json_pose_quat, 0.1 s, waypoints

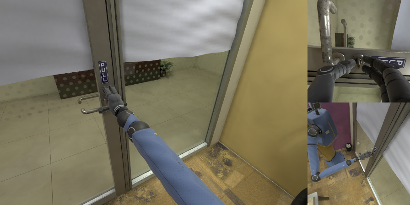R 885 -62 1072, 71 70 0, 0 -1 100, 18, tips 0 -20 176, 15 20 178, -15 20 178. Camera 214 -471 1465, 84 19 -51, 23 -97 3
{"arm": {"position": [0.885, -0.062, 1.072], "rotation": [0.270, 0.274, 0.651, 0.654], "gripper": 0.018, "thumb": [0.000, -0.020, 0.176], "index": [0.015, 0.020, 0.178], "middle": [-0.015, 0.020, 0.178]}}

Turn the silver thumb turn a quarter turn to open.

{"arm": {"position": [0.887, -0.060, 1.072], "rotation": [0.271, 0.275, 0.651, 0.653], "gripper": 0.020, "thumb": [0.000, -0.022, 0.177], "index": [0.015, 0.021, 0.178], "middle": [-0.015, 0.021, 0.178]}}
